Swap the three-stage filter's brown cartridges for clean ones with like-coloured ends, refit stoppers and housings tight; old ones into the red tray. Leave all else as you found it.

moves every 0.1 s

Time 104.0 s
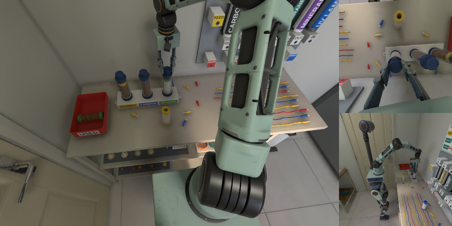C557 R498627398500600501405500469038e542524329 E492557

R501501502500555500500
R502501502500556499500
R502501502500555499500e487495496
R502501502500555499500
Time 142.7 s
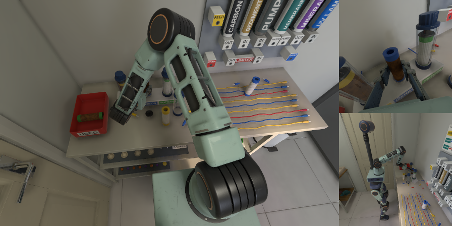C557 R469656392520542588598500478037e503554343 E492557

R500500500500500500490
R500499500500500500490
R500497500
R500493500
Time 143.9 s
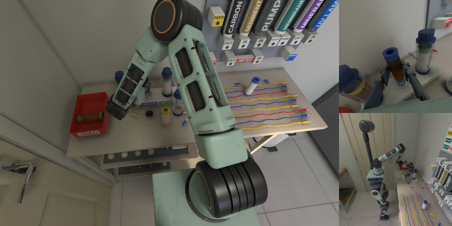C557 R469646392520542588598500478037e506546340 E492557

R500502500
R499500498499500501500
R493497490496501506500
R487494482492503512500
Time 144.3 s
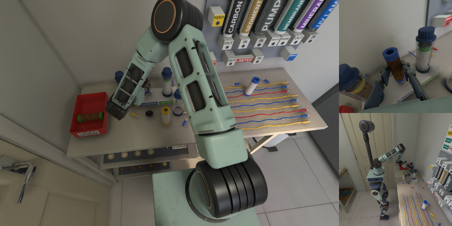C557 R468646391519545587597503477037e507545340 E492557

R483493477489504515500
R482495477488504516500
R480496478488504515500e517490498
R479497480489504515500
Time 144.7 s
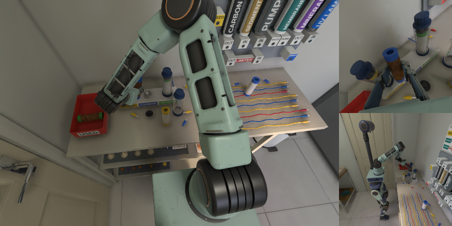C557 R461644382512560579594519471037e514539338 E492557

R478498481489505515500
R477498482488506514500
R475498484488506513500
R475500486488506513500e510505505
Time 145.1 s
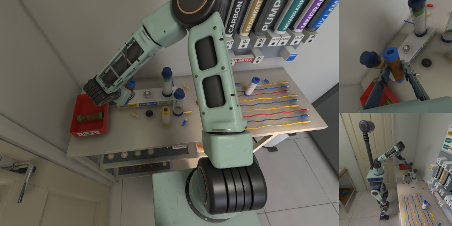C557 R451643374504575566586532459037e518537338 E492557

R474501487487506513500e510509507
R473501488487506513500e507510507
R472502490487507513500e505512508
R472503492487507512500e503515509
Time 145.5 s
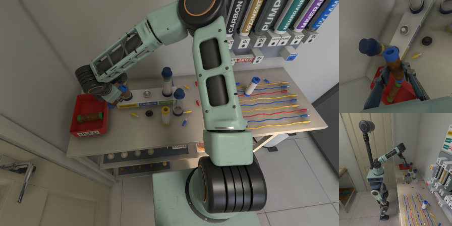C557 R438643368493587548572538442037e521542341 E492557

R472504494487507511500e502517510
R471505495487507511500
R471506496486507511500
R472507498486508510500
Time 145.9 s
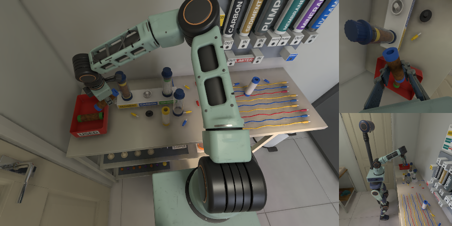C557 R425646365482594531559535427037e521550346 E492557

R472507499486508510500
R471508499486508510500e497529510
R473510500486508509500
R473511500485508509500
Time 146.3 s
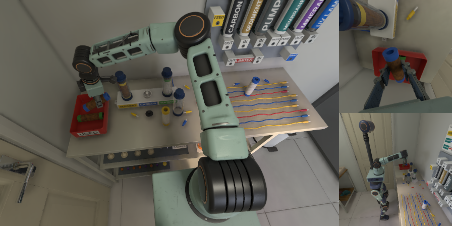C557 R413649365472595512545524414037e518562349 E492557

R473511500485507508500
R474512500485508508500
R476515499484508507500
R479516499485507506500e491535502
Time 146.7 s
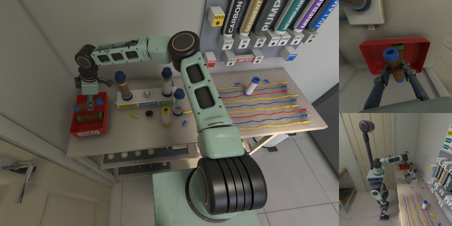C557 R403654365463593496534509406037e513575351 E492557

R488511500491504504500
R496504499
R500498499
hold
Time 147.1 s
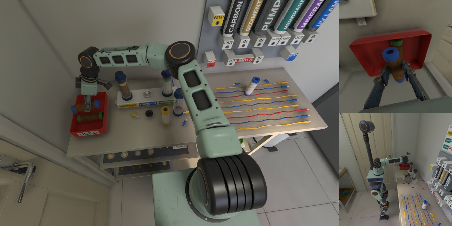C557 R398657365458590487529500404037e512581352 E492557

hold
hold
R498517501500501500500
R497533502
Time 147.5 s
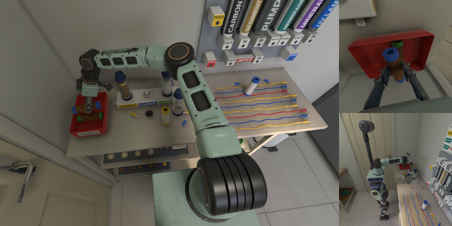C557 R398662365459590487529500404037e511582352 E492557

R497539501
R500533501e498520499
R502531499e500519499
R501536501e498517499
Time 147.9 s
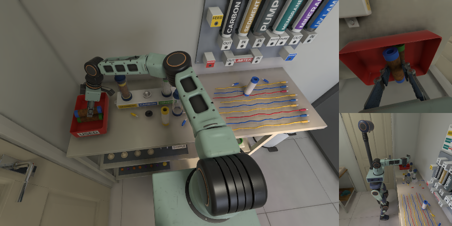C557 R396668366456589485529498404037e508590353 E492557

R501536504503500498500e499512499
R497505503500500499500e500498500
Re500498500
hold
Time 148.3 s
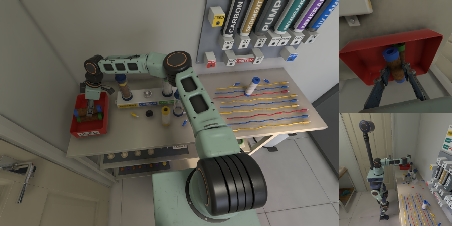C557 R397668365457589483529496404037e510590351 E492557

hold
R499505500501500500500
hold
R500503500
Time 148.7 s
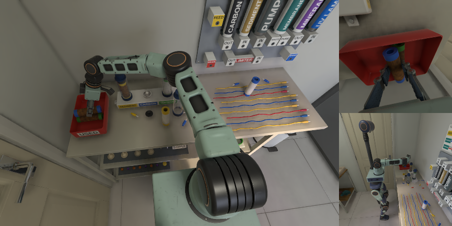C557 R396668365457589484529496404037e510590352 E492557

hold
R500501500
hold
R500500500
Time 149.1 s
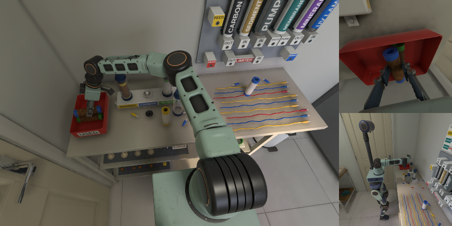C557 R397668365457589484529497404037e510589352 E492557

R500499502501501500500
R501496508503504498500
R501493514504507496500
R499494518503509497500
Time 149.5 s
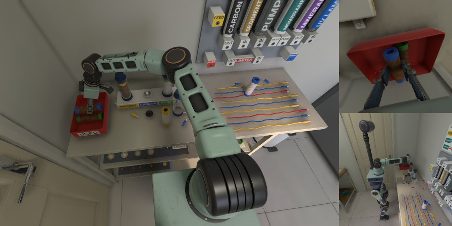C557 R397666369459591491521500402037e509586351 E492557

R497500520502510499500
R498508518501509500500
R498513513500507500500
R499517506500504500500
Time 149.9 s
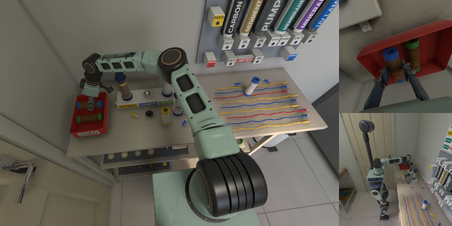C557 R396669375459591496510500401037e506586350 E492557

R500518500
R501515495e503509500
R502511491500499500500
R502506489
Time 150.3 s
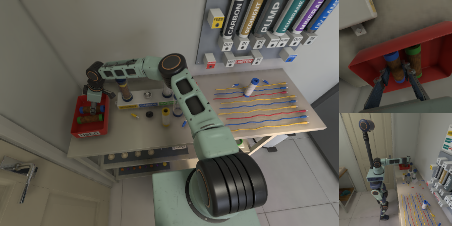C557 R396678373459591496510500400037e507591350 E492557

R502503487500498500500
R502500486
R503500486500498500500
R503500486500498500500
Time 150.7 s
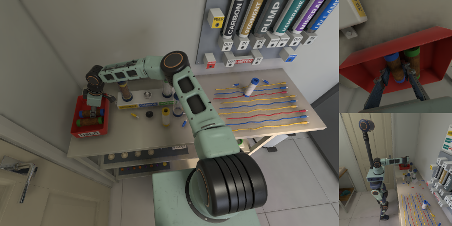C557 R397678368459591496512501401037e508589351 E492557

R502500486499498500500
R502501486499498500500
R502501487500498500500
R502502488e505501501
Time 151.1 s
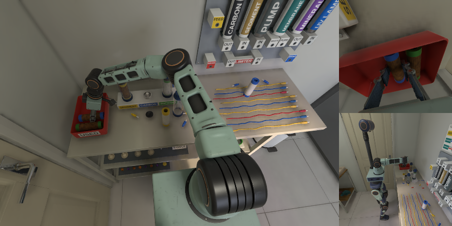C557 R398678361459591495515501401037e510587351 E492557

R501503490
R501503494499499500500
hold
hold
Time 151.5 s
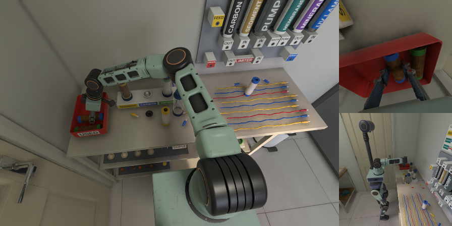C557 R398676359459591494516500401037e511587352 E492557

hold
hold
hold
hold
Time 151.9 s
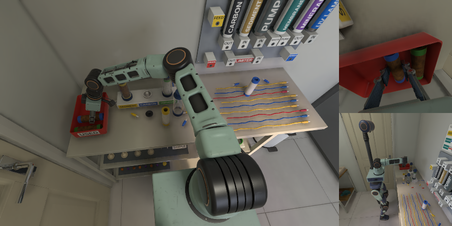C557 R398676359459591494516500401037e511587352 E492557

hold
hold
hold
hold
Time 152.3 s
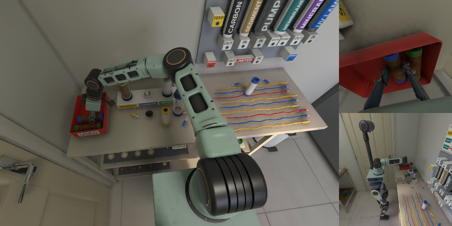C557 R398676359459591494516500401037e511587352 E492557

hold
hold
hold
hold
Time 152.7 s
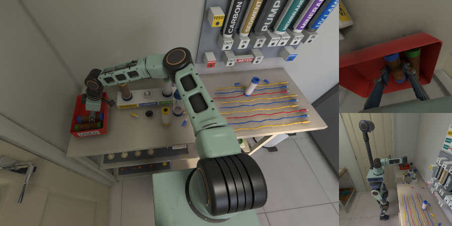C557 R398676359459591494516500401037e511587352 E492557

hold
R500503500500500500512
hold
hold
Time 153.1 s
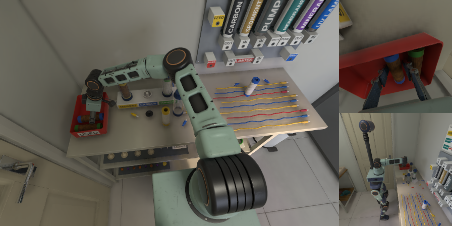C557 R399677359459591494516500401049e511587352 E492557

hold
R500496500
R500477500
R502457501500500500516
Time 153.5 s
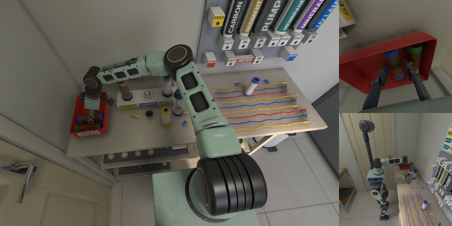C557 R399670359459591494516501401049e511584352 E492557

R515454502501499499500e518473502
R530463503501497498500
R541472504501496498500
R548476504502495498500e543480501
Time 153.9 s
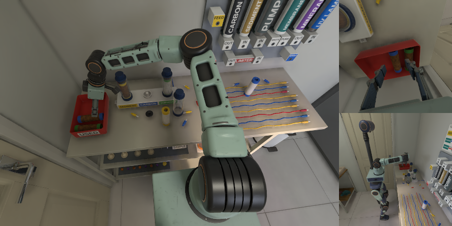C557 R413655360461592495520503402065e523572352 E492557

R551479503502495497500e543483499
R551480503501495497500e544483496
R551480504501495497500e544483493
R552481503502495497500e543486491
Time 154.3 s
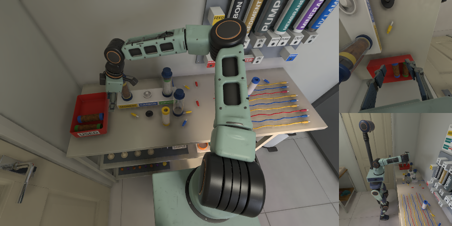C557 R435646362465594495527505404065e542564351 E492557

R553482503502495497500e544486488
R552483503501495497500e542488486
R552484504501495497500e541490484
R553486504501495497500e540491482
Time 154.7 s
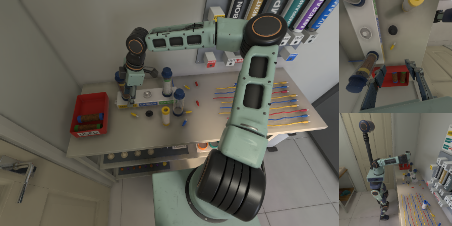C557 R458639363469595496534507406065e562559344 E492557

R554486504501495497500e540493480
R553487504501496497500e538495479
R554489505501496496500e537496477
R554490505501495497500e535498476
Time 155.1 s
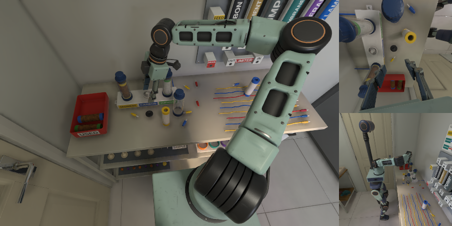C557 R478634365473596497539508408065e579556335 E492557

R554492505501495497500e533499475
R555493507502495497500e531501474
R554495508502495497500e528502474
R554496508501495497500e525502475
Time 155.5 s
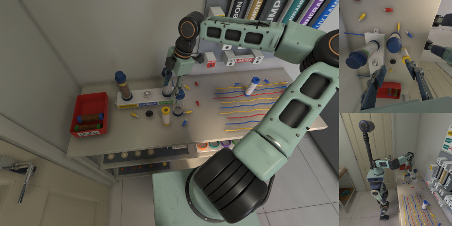C557 R502631368476597498546509412065e593557323 E492557

R554498508501495497500e522503476
R553499509501495496500e520503477
R554500511501496496500e517505480
R554502512501496497500e515505481
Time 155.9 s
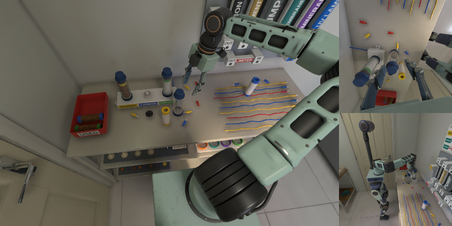C557 R529630372481598498553508416065e603559312 E492557

R554504513501495497500e514506482
R552504513502495497500e511506485
R552505514502495496500e509505487
R552505514501496496500e508508490
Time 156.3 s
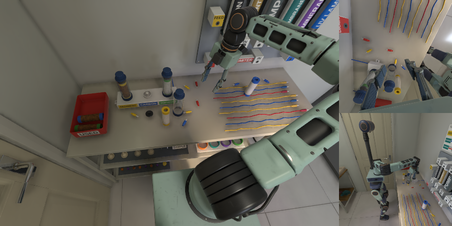C557 R552632378486599498560507420065e608561305 E492557

R552506515501496497500
R551508517501495497500
R551508518501495496500e502506499
R551508518501495496500e502508500
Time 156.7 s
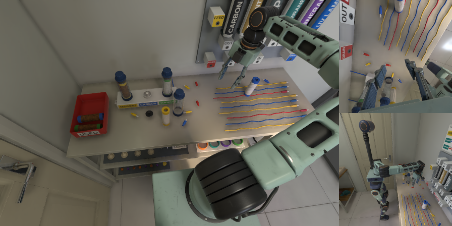C557 R572634385489599498565506424065e610565303 E492557

R551509518502495496500e501509503
R550509519502496496500e499508506
R550509521501496496500e496508511
R549510521501495496500e494508514
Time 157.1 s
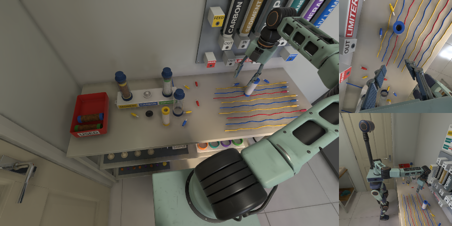C557 R594638393494600499570504429065e610569306 E492557

R549511522501495496500e492510516
R548511522502495496500e491512519
R545512522502495497500
R541513519501496497500
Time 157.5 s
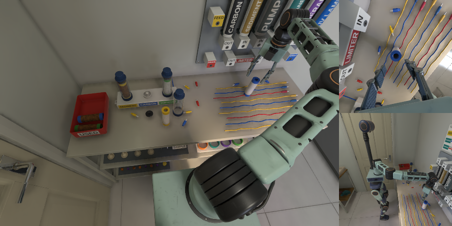C557 R618644403497600500576502436065e606574315 E492557

R525509512501498497500
hold
R500499502
hold
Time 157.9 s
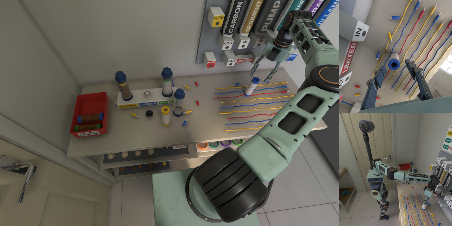C557 R622645405499600500577501436065e603576319 E492557

hold
hold
hold
R500500501
R500500502
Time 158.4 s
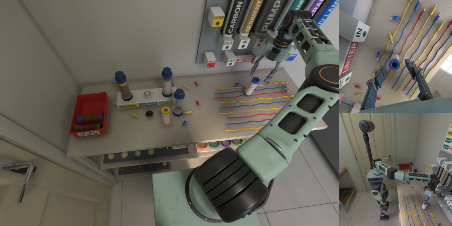C557 R622645405500600501577501436065e603576319 E492557

hold
hold
hold
R497514499
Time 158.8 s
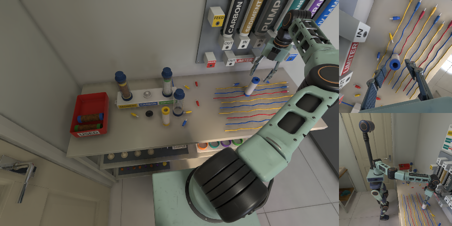C557 R622645405500600501577501436065e603576319 E492557

R495527499500500500487
R496524499
R498513500
R499505500
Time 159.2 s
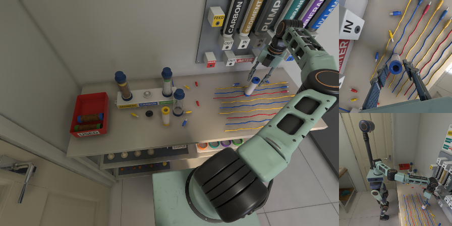C557 R620654405500600500577500436052e603580318 E492557

hold
R500500500
R500500500500500500460
R500500500500500500460
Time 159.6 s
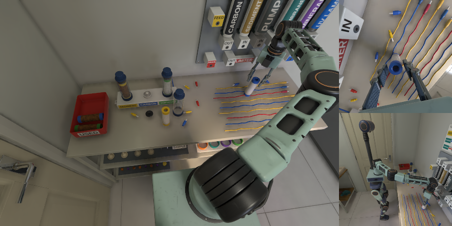C557 R620654405500600500577501436050e603580318 E492557

R500500500500500500460
R500500500500500500460e501505498
Re500503500
hold
